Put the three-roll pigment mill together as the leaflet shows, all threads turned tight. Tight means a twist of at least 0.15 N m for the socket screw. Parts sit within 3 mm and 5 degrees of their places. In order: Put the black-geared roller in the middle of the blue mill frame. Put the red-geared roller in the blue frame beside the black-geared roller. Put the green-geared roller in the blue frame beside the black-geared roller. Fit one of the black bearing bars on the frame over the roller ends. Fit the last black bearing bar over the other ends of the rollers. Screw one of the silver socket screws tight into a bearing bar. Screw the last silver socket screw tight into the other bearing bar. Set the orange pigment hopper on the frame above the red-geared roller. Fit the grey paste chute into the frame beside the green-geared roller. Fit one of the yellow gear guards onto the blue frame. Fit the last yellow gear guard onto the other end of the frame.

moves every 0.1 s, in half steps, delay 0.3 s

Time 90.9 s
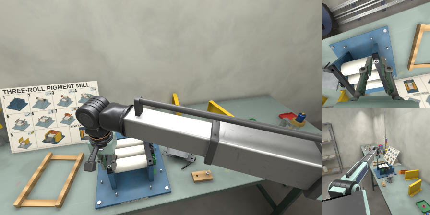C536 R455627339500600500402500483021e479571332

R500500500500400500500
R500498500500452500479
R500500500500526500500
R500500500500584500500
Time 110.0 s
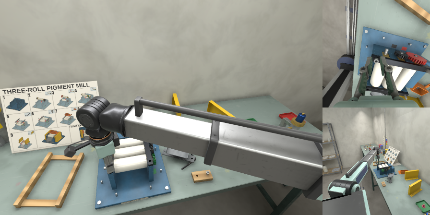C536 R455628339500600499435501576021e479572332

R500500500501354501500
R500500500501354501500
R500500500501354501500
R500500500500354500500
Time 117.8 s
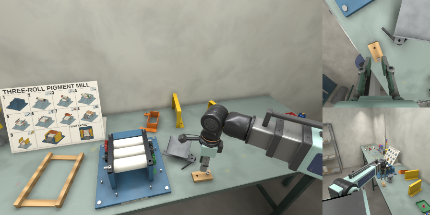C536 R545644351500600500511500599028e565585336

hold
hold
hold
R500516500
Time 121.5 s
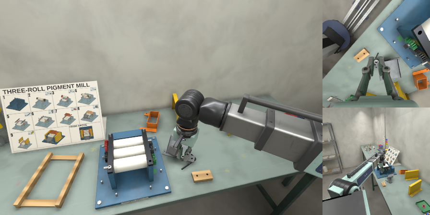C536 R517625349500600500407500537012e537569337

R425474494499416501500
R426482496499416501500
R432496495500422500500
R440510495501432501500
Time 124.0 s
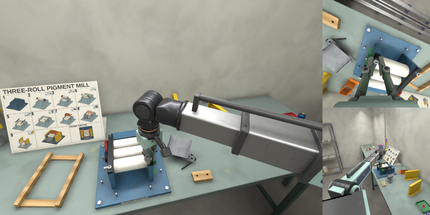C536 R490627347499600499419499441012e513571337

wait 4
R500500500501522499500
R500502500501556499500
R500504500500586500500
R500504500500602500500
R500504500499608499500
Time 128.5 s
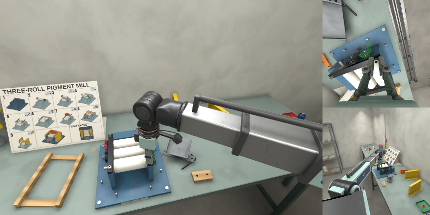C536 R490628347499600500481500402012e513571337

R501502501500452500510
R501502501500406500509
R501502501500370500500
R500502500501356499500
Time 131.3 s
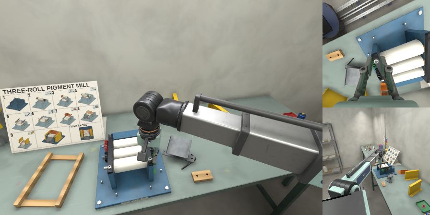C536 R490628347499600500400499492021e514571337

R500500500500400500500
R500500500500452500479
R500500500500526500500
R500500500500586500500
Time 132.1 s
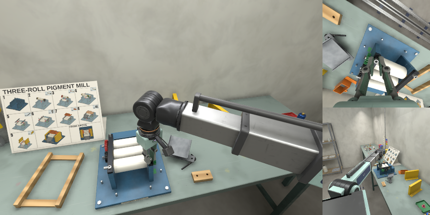C536 R490628347499600500414499449012e513571337

R500500500499646501500
R500500500499648501500
R500500500499648501500
R500500500499646501500
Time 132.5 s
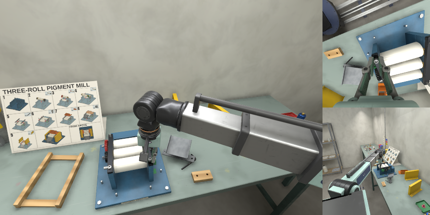C536 R490628347499600501404499528012e514571337

R499500501499646501500
R499500501499646501500
R499500501499648501500
R499500501499648501500
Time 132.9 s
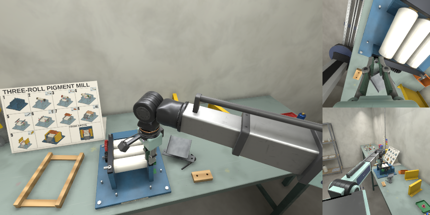C536 R490628347499600501457499590012e514571336

R499500501499646501500
R499500501499646501500
R499500501499646501500
R499500501499646501500
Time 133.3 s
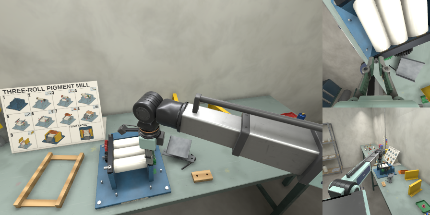C536 R490628347499600501538499592012e513571336

R499500501499648501500
R500500503499648501500
R500500503499648501500
R500500503499646501500
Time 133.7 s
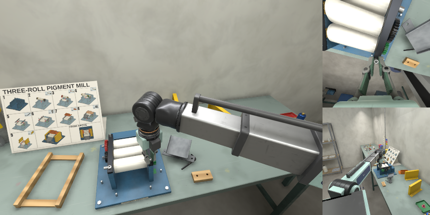C536 R490628347500600501594500534012e513571336

R500500503499646501500
R500500503499646501500
R500500503499646501500
R501500501499646501500
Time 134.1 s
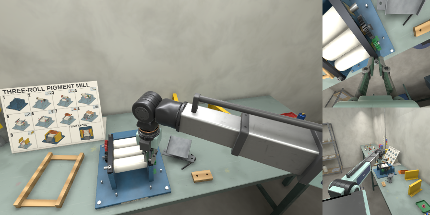C536 R490628347500600500588500453012e513572337

R501500501500648500500
R501500501500640500500
R501500501500600500500
R501500501500556500500
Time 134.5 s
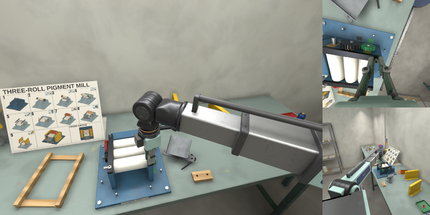C536 R490628347499600500525500403012e513572337

hold
hold
hold
hold
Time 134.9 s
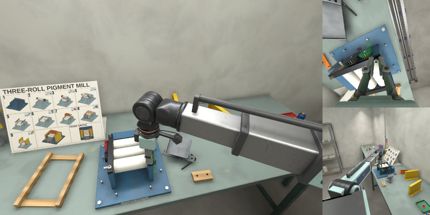C536 R490628347499600500481500402012e513572337

R501500501500452500510
R501500501500406500509
R501500501500370500500
R500498500501356499500
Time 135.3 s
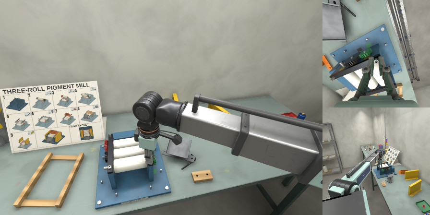C536 R490628347499600500484500401012e513572337

R499498499501354499500
R499500499501354499500
R500500500501354499500
R500500500500354500500
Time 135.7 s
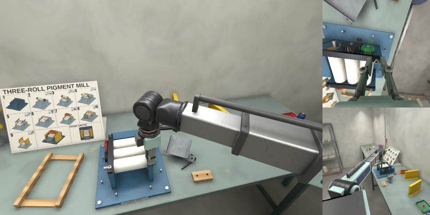C536 R490628347499600500557501418021e513571337

R500500500500352500500
R500500500500352500500
R500500500503354500500
R500500500503354500500
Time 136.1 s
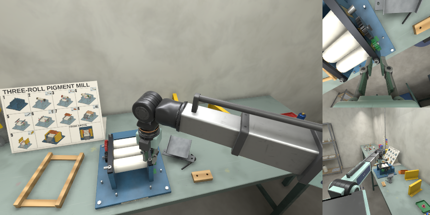C536 R490628347500600500599500487021e513571337

R500500500503354500500
R500500500501354499500
R500500500501354499500
R500500500501354499500
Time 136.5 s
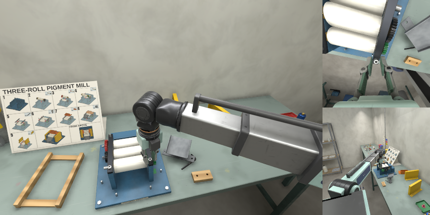C536 R490628347499600501576500565021e513571337

R500500500501352499500
R500500500501352499500
R500500500500352500500
R500500500500354500500
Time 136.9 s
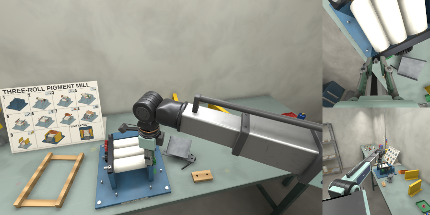C536 R490628347499600501503499600021e513571337

R500500500501354501500
R500500500503354500500
R500500500503354500500
R500500500501354499500
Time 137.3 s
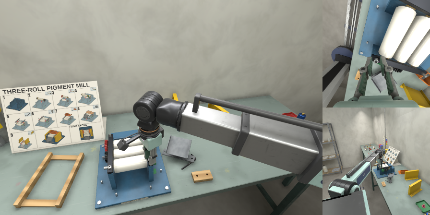C536 R490628347499600500428499569021e514571337

R500500500501354499500
R500498500501354499500
R500498500500352500500
R500500500500360500500
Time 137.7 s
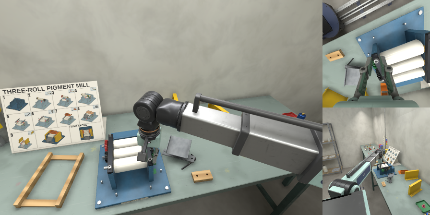C536 R490628347499600500400499493021e513571337

R500500500500400500500
R500500500501452501479
R500500500500526500500
R500500500500586500500
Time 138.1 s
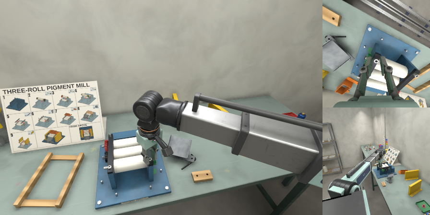C536 R490628347499600500434499425021e513571337

R500502500500624500500
R500502500499640501500
R500502500499644501500
R500502500499646501500
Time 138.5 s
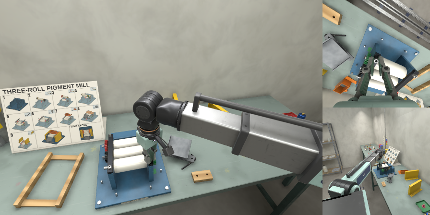C536 R490627347499600500414499449011e513571337

R500502500497646500500
R500502500497648500500
R500502500497648500500
R500502500499646501500
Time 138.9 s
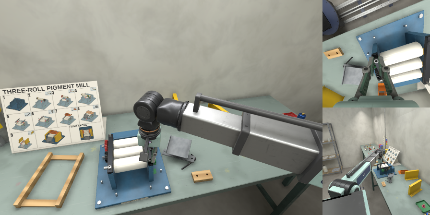C536 R490627347498600501404498528011e514571337

R499502501499646501500
R499502501499646501500
R499502501499646501500
R499502501500646500500
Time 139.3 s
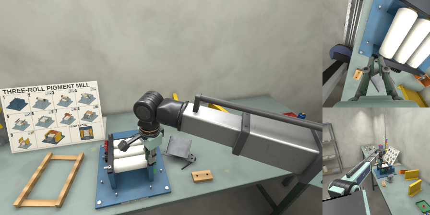C536 R490627347499600501457499590011e514571337

R499502501500648500500
R499502501499648501500
R499502501499648501500
R499502501499646501500
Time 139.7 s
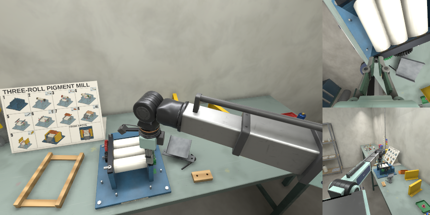C536 R490627347499600501538499593011e513571336

R499502501499646501500
R500502503499646501500
R500502503499646501500
R500502503497646500500
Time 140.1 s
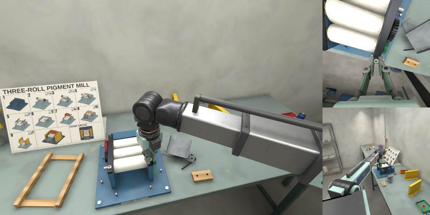C536 R490627347499600501594500534011e513571336

R500502503497648500500
R500502503499648501500
R500502503499648501500
R501502501500646500500
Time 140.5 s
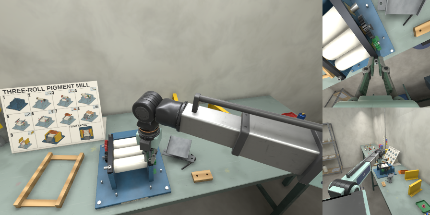C536 R490628347500600500588500453011e513571337

R501502501499646501500
R501502501499638501500
R501502501499600501500
R501502501499556499500
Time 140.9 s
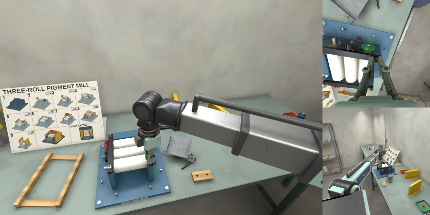C536 R490628347499600500525500403011e513571337

hold
hold
hold
hold
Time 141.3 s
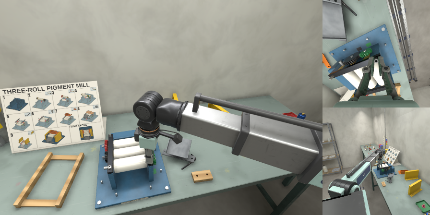C536 R490628347499600500481500402011e513571337

R501502501500454500510
R501502501501406499500
R501504501501370499500
R500502500501356499500
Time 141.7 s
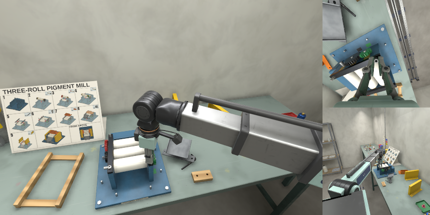C536 R490627347499600500484500401012e513571337

R499500499501354499500
R500500500501354501500
R500500500501354501500
R500500500500354500500
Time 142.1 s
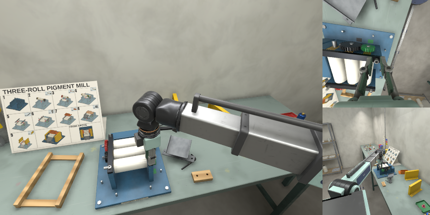C536 R490628347500600500557500418021e513572337

R500500500501354499500
R499500499501354499500
R500500500503354500500
R500500500503354500500
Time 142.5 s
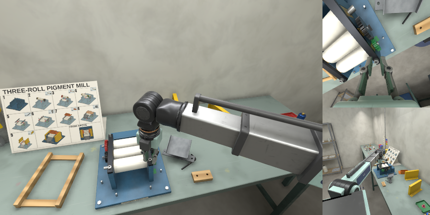C536 R490628347499600500599501487021e513572337

R500500500501352499500
R500500500501352499500
R500500500501354499500
R500500500501354499500
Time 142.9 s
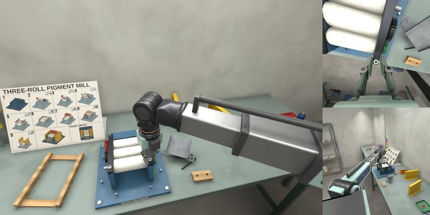C536 R490628347499600501576500565021e513572337

R500500500501354499500
R500500500500354500500
R500500500500354500500
R500500500501354501500
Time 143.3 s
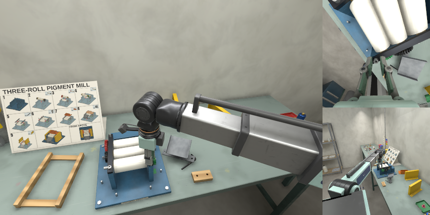C536 R490628347499600501503499600021e513572337

R500500500503352500500
R500500500503352500500
R500500500501354499500
R500500500501354499500
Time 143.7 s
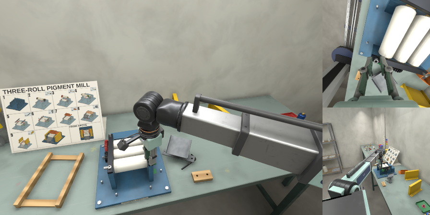C536 R490628347498600500428498569021e514572337

R500500500501354499500
R500500500500354500500
R500500500500354500500
R500500500500360500500
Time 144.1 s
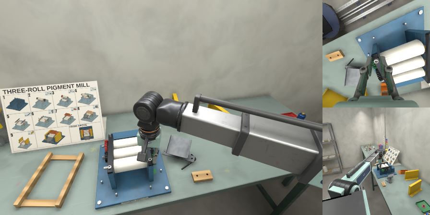C536 R490628347499600500400499493021e514572337

R500500500503400500500
R500500500501452501479
R500500500500526500500
R500500500499584501500
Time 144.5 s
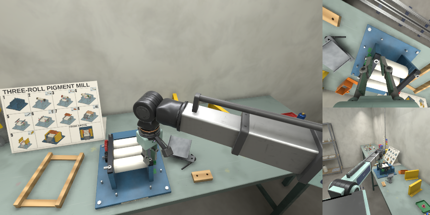C536 R490628347499600500433499426021e513572337

R500500500499624501500
R500500500500640500500
R500500500499644499500
R500500500497646500500
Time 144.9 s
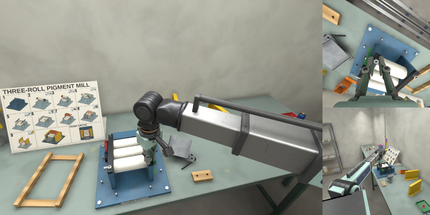C536 R490628347498600500414499449012e514572337

R500500500497646500500
R500500500499648501500
R500500500499646501500
R499500501499646501500
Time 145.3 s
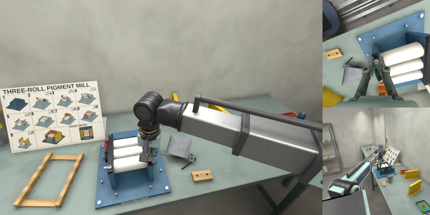C536 R490628347499600500404498529012e514572337

R499500501499646501500
R499500501497648500500
R499500501497648500500
R499500501499646501500
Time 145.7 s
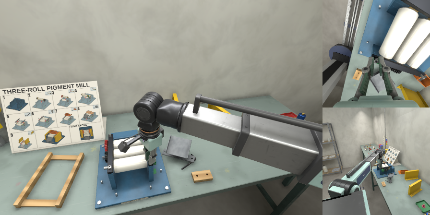C536 R490628347499600501457498590012e514572336

R499500501499646501500
R499500501499646501500
R499500501499646501500
R499500501499646501500
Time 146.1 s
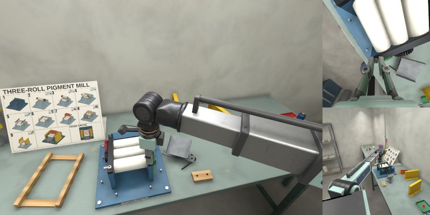C536 R490628347499600501538499593012e513572337

R499500501499648501500
R500500503499648501500
R500500503499646501500
R500500503499646501500
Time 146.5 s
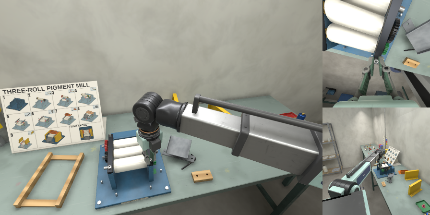C536 R490628347500600501594500534012e513572337

R500500503499646501500
R500500503499648501500
R500500503499648501500
R501500501499646501500
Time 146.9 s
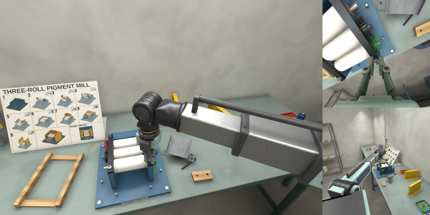C536 R490628347500600500588501453012e513572337

R501500501499646501500
R501500501499638501500
R501500501499600499500
R501500501499556499500
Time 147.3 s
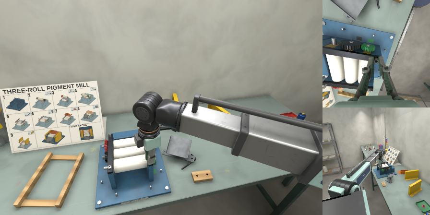C536 R490628347499600500525500403012e513572337

hold
hold
hold
R501500501500500500500
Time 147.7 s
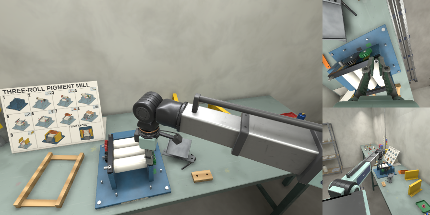C536 R490628347499600500481500402012e513572337

hold
R501500501500474500510
R501500501500430500509
R501500501501388499500
R500498500501364499500
